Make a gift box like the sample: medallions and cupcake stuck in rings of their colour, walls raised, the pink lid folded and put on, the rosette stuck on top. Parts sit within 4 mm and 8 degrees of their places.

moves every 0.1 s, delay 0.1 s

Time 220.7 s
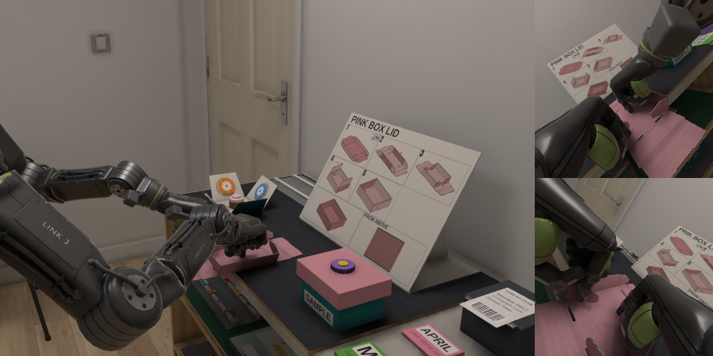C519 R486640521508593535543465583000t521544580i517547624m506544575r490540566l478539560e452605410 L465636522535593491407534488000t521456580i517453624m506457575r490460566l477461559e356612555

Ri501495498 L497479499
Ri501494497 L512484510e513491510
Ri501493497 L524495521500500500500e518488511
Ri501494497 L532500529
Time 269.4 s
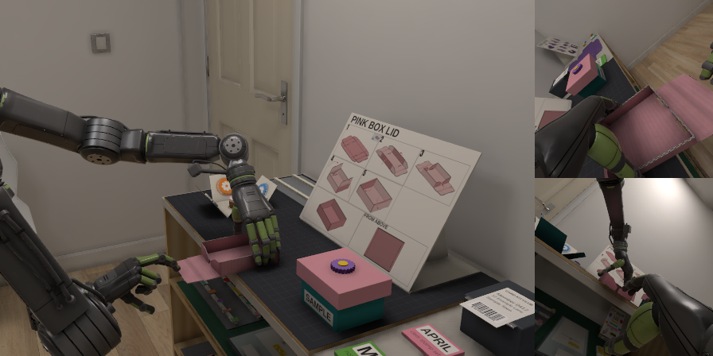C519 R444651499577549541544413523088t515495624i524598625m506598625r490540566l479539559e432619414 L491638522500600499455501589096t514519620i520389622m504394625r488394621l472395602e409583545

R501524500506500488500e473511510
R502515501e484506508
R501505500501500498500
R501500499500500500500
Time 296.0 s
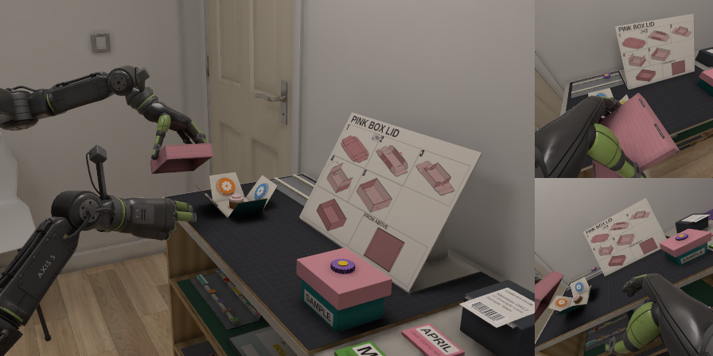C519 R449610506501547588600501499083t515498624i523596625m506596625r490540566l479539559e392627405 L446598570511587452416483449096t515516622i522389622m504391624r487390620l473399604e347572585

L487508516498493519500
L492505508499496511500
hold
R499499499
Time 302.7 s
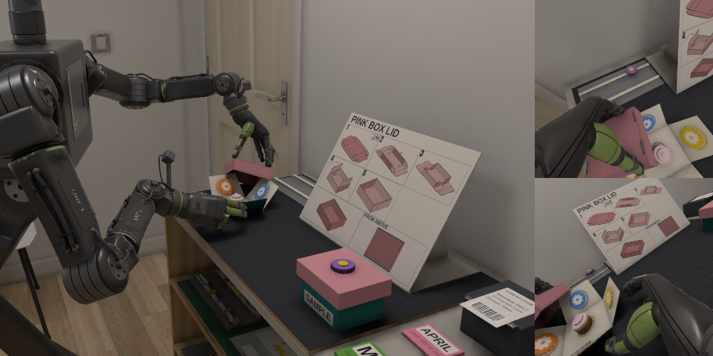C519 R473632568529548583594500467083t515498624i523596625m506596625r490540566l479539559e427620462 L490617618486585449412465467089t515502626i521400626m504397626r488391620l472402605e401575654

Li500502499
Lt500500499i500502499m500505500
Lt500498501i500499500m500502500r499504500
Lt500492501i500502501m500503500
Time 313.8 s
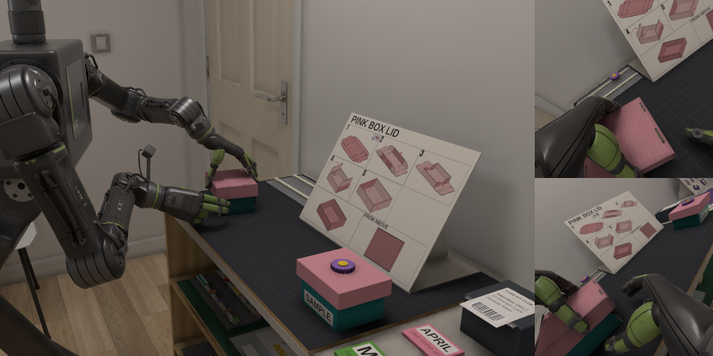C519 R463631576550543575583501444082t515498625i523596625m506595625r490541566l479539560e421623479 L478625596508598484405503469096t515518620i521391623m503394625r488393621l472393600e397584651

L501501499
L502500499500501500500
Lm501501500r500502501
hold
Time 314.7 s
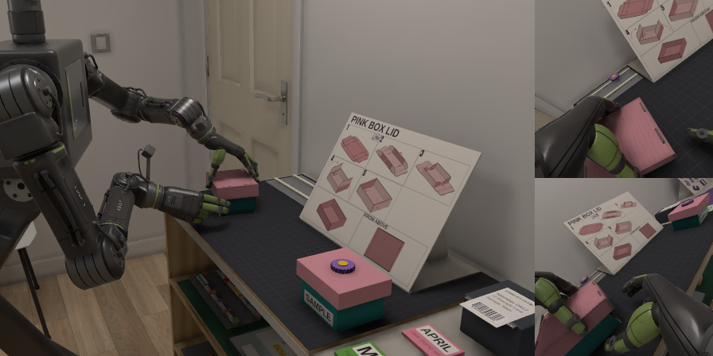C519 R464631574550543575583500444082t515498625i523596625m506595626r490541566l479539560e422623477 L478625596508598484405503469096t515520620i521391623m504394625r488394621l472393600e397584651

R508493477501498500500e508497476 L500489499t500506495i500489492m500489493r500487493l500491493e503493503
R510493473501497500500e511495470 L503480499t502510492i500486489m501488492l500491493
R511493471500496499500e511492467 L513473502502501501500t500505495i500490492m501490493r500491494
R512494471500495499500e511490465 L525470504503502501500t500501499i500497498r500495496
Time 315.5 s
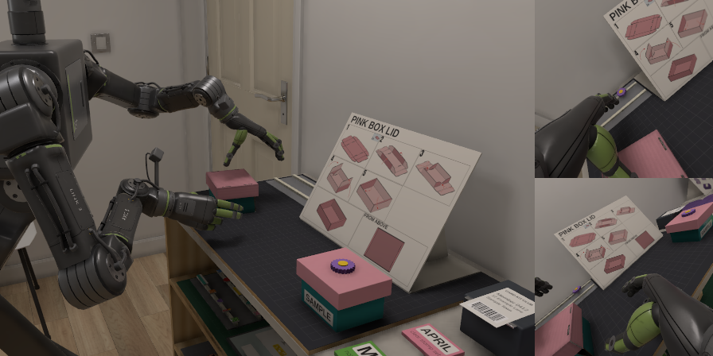C519 R474626552542543580588500453082t515498625i523596625m506595625r490541566l479539560e430615448 L499612600505599489404502473096t515528614i521380614m504379616r488378612l472382592e416580645

R513495471500495500500e506480464 L559511513505502501500
R512495472500495500500e505478465 L557515513505502501500
R510496475501495500500e503479470 L554519512505502501500
R509496480501496500500 L549522511505502500500
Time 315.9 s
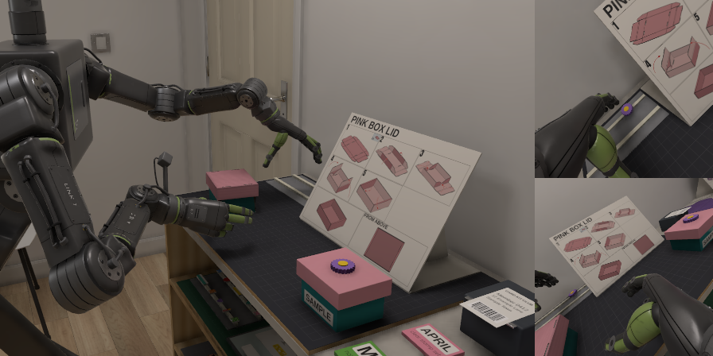C519 R480625540536543583592501460082t515498625i523596625m506595625r490541566l479539560e432606434 L524617607501600495403499476096t515528614i521380614m504379616r488378612l472382592e432579633

R506497486500497500500 L536519508504501500500
R503498491 L523513505503501500500
L510506503
R499499499 L502501502
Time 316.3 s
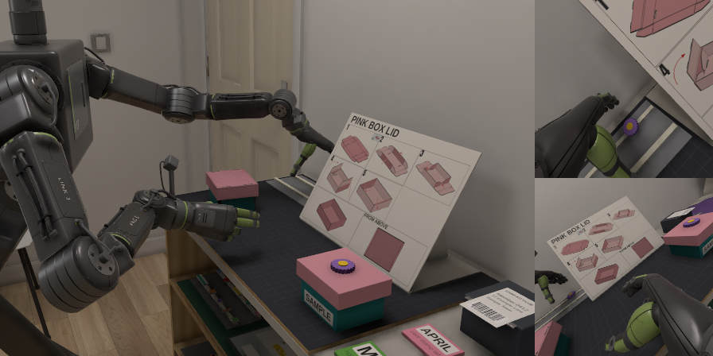C519 R482624535533543584593501463082t515498625i523596625m506595625r490541566l479539560e432602429 L538625610499600499402499479096t515528614i521380614m504379616r488378612l472382592e440578624

hold
hold
hold
hold
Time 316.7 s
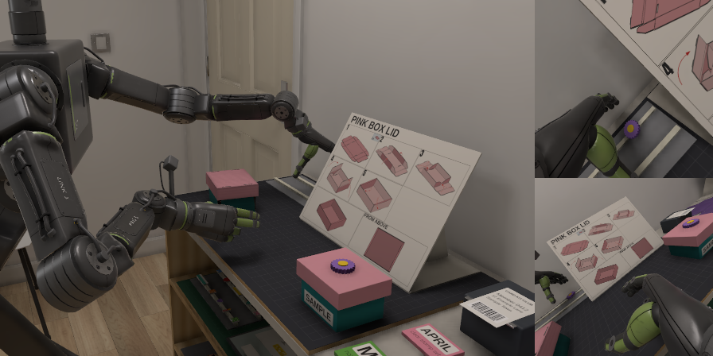C519 R482624535533543584593501463082t515498625i523596625m506595625r490541566l479539560e432602429 L538625610500600500402499479096t515528614i521380614m504379616r488378612l472382592e440578625

L499499500
hold
R500499501
L499499500
R499499500
hold
Lt500499500i500500501m500501501
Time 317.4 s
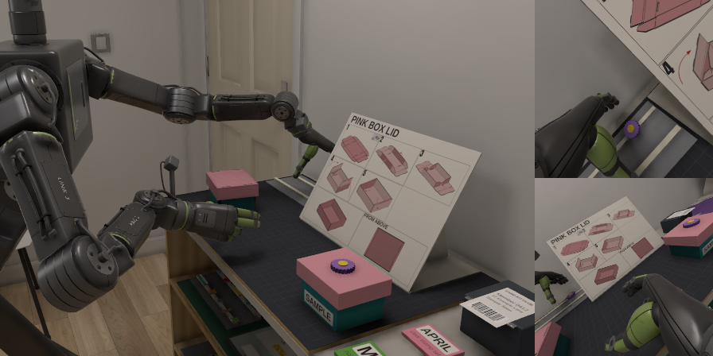C519 R482624535533542584593501463082t515498625i523596625m506595625r490541566l479539560e432602429 L538625610499600500402499478096t515528614i521380614m504379616r488378612l472382592e440578624

Lt500496503i499504504m500512503r500509503l500501501
Lt503492506i497509507m500554494r500543504l501522513
Lt499487508i495513508m501570473r501574480l505558510
Lt502488506i496512506m502559460r502568455l507575482
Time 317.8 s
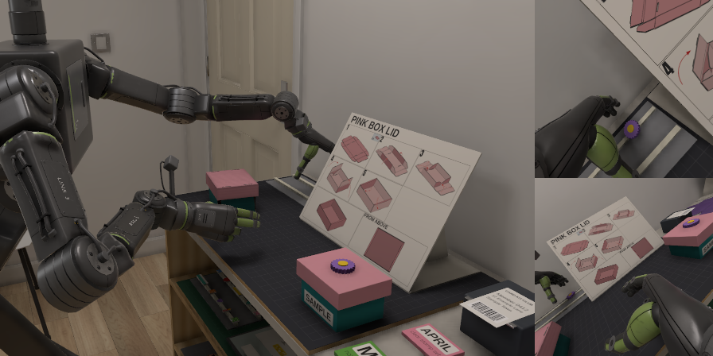C519 R482624535533543584593501463082t515498625i523596625m506595625r490541566l479539560e432602429 L538625610500600500402499478096t517520620i518387621m504429611r488421615l473406605e440578624

Lt498492503l505555457
Lr501510471l503523461
Lm501502493l500503480
Lm500501495l501500497
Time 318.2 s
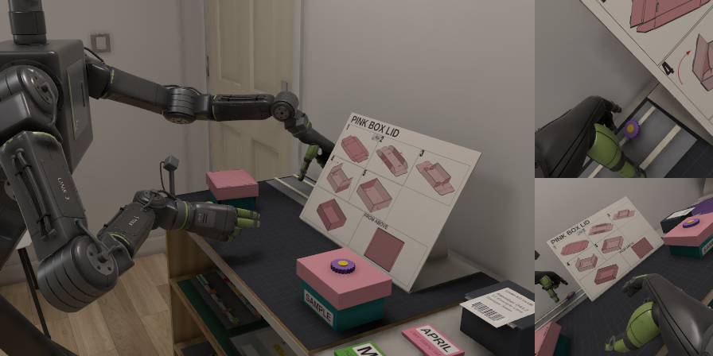C519 R482624535533543584593501463082t515498625i523596625m506595625r490541566l479539560e432602429 L538625610500600500402499478072t515512623i516394624m506456578r490460568l478461563e440578624

L502502502t500484502i499511502r500500498l501500496
L508508505t500483500
L513515507t500485498i500512501
L515522508t500491492i500511493
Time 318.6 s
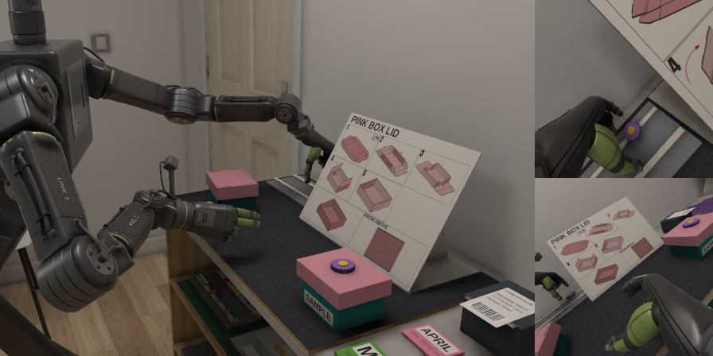C519 R482624535533543584593501463082t515498625i523596625m506595625r490541566l479539560e432602429 L542629612499600500402499479050t515496623i515406626m506456575r490460566l479461560e442578621

L511522507t501489485i500510490
L505516503t501491486i501512483
L500509501t500496499i500503498m500500499r500500499
Lt500500498i500502495r501500500
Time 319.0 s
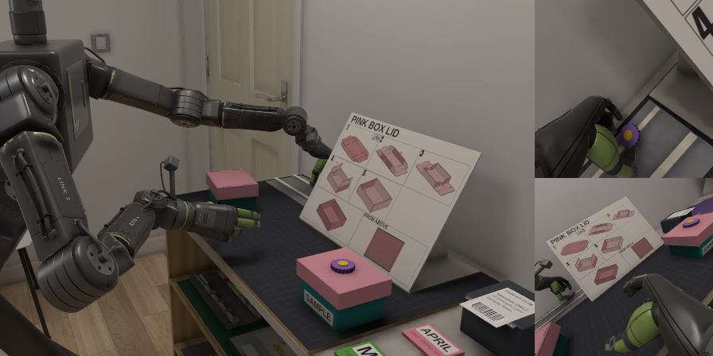C519 R482624535533542584593501463082t515498625i523596625m506595625r490541566l479539560e432602429 L545637614499600500402499479032t516485610i516420612m506456574r490460566l479461560e445579615

Lt500499499i499500500
Lt500496495i501505496m500500498r500500498l500499498
Lt500499496i501502495m500500501r499500500l500499500
Lt499500501i500501499m501500500
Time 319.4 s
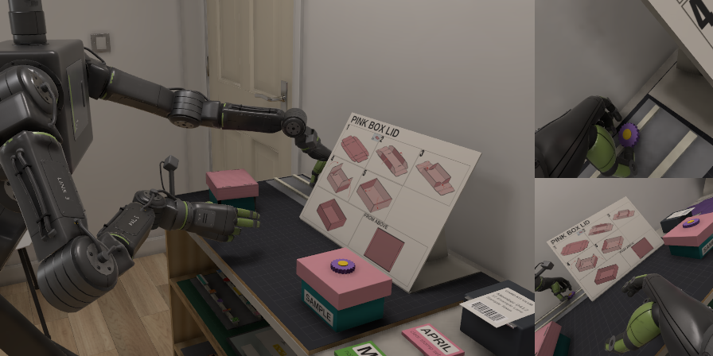C519 R482624535533543584593501463082t515498625i523596625m506595625r490541566l479539560e432602429 L545637614499600500402499479028t516483608i516423609m506456573r490460565l479461559e445579615

Lt500502499i500499497m500500501r500500501l500500501
Lt500501499
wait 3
L499503500
L499507500
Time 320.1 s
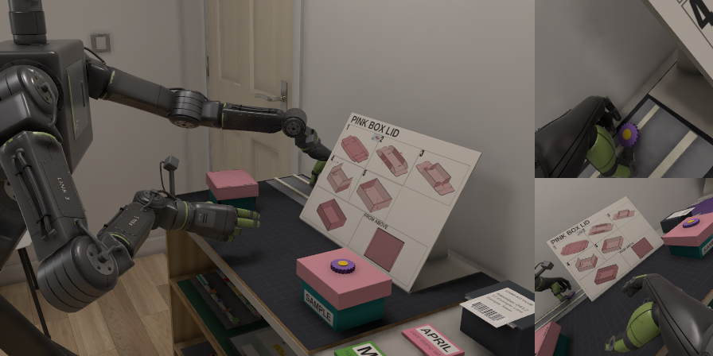C519 R482624535533543584593501463082t515498625i523596625m506595625r490541566l479539560e432602429 L545637614499600500402499478030t516485607i516422608m506456574r490460566l479461559e445579615

L499509499
L498508499
L498504499
hold
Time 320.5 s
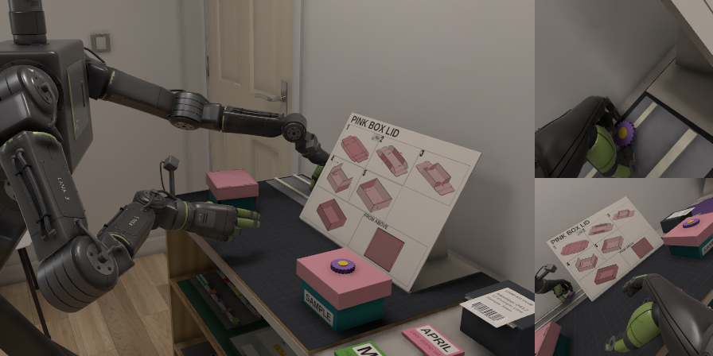C519 R482624535533543584593501463082t515498625i523596625m506595625r490541566l479539560e432602429 L545641614499600500402499478030t516485607i516422608m506456574r490460566l479461559e446580613

hold
hold
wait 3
L498498501
hold
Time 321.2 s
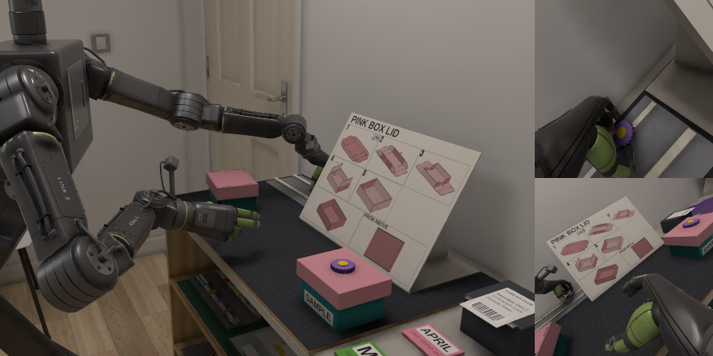C519 R482624535533542584593501463082t515498625i523596625m506595625r490541566l479539560e432602429 L545641614499600500402499479030t516485607i516422608m506456574r490460566l479461559e446580613

hold
hold
Lt501489499i501511500
Lt500498500i500502500
Lt500498500i500503500
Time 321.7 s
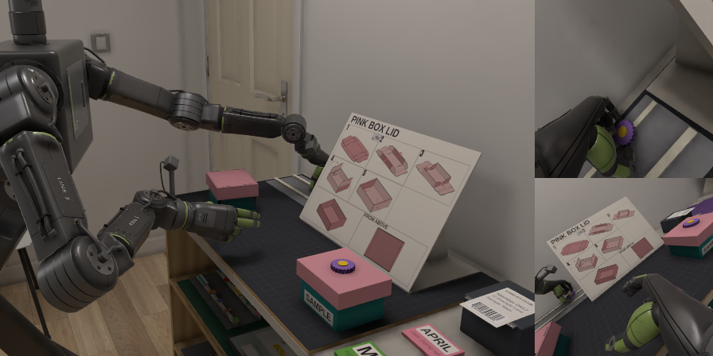C519 R482624535533543584593501463082t515498625i523596625m506595625r490541566l479539560e432602429 L545641614499600500402499478024t516480607i516426608m506456574r490460566l479461559e445580613

Li500502499
Lt500498499i501505499m500500498r500500498l500500499
Lt501496499i501506499m500500497r500500497l501500497
hold
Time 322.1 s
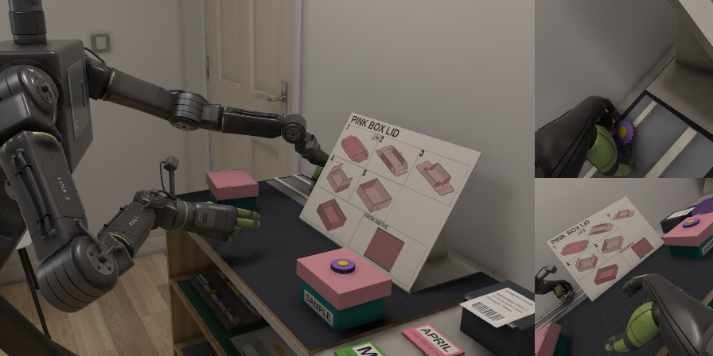C519 R482624535533543584593501463082t515498625i523596625m506595625r490541566l479539560e432602429 L545641614499600500402499478024t516481607i517428607m506456573r490460565l478461559e445580613

Lt501495499i501505499m501500497r500500497
Lt500495499m501500497r500500497l501500498
Lm500500497l500500498
Lm500500497r500500497l500500498
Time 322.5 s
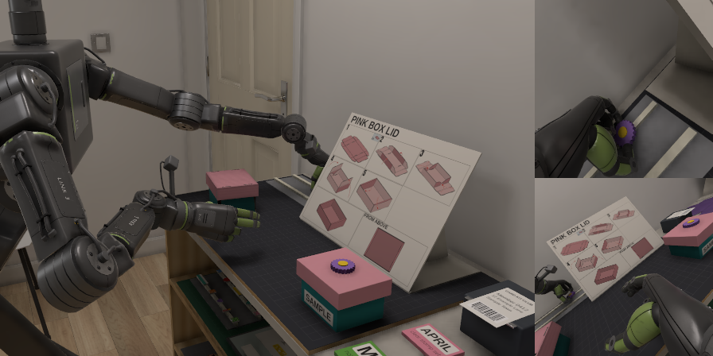C519 R482624535533543584593501463082t515498625i523596625m506595625r490541566l479539560e432602429 L545641614499600500402499479023t516480607i517428608m507456569r490460561l479461556e445580613

L498496499m500500497l500500498
L497490499m500500497r500499497l500499498
L490484498
L480478496m500499497r500499498l500499498
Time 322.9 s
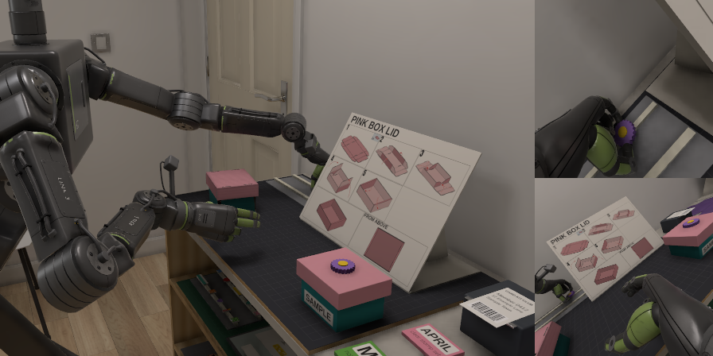C519 R482624535533542584593501463082t515498625i523596625m506595625r490541566l479539560e432602429 L544639614499600500402499479022t516480607i517428608m506456565r490460558l479460553e444580617

L467478494e475504536
L456480491500501500500
L448482489r499499499l500499499
L445482488500501500500
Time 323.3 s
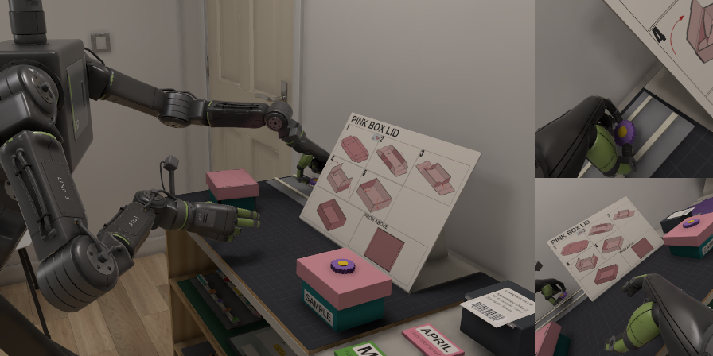C519 R482624535533542584593501463082t515498625i523596625m506595625r490541566l479539560e432602429 L529630611500600501402501479023t516480607i517428608m506455563r490459557l478459552e430583633

L444483488
L444483488499502501500r500498499
L445483488e471492524
L445483488
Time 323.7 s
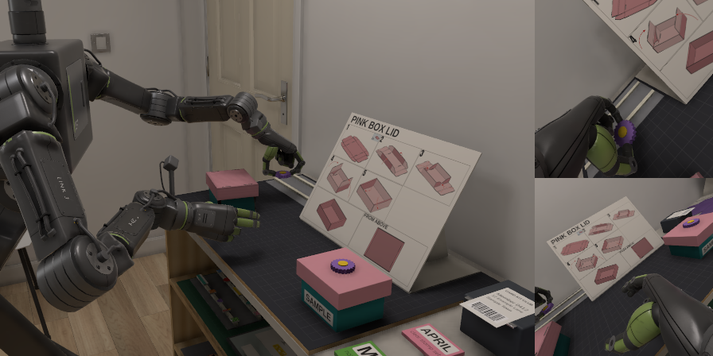C519 R482624535533543584593501463082t515498625i523596625m506595625r490541566l479539560e432602429 L505622605501600500402501481023t516480607i517428608m506455563r490458556l478458551e415582645

L446484487500501501500
L448486488500502501500
L456492490
L468501493
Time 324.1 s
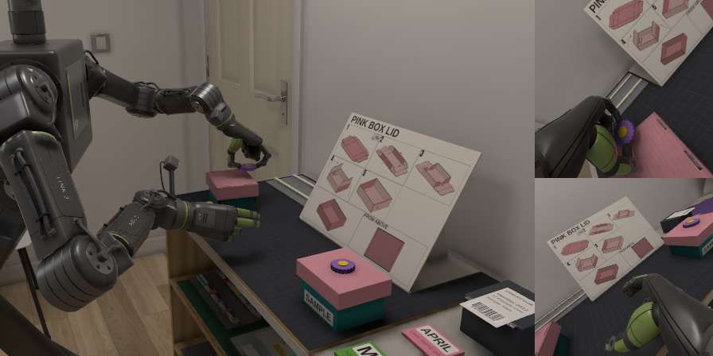C519 R482624535533542584593501463082t515498625i523596625m506595625r490541566l479539560e432602429 L481616600501600501402501483023t516480607i517428608m506455563r490457556l478458551e404579651

L482507495
L492509498
L498507499
hold
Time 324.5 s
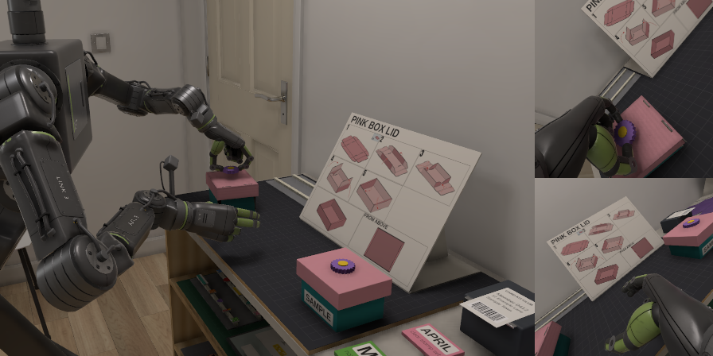C519 R482624535533543584593501463082t515498625i523596625m506595625r490541566l479539560e432602429 L476619599501600500401501483023t516480607i517428608m506455563r490457556l478458551e401580652

hold
hold
L499503500
L499507501
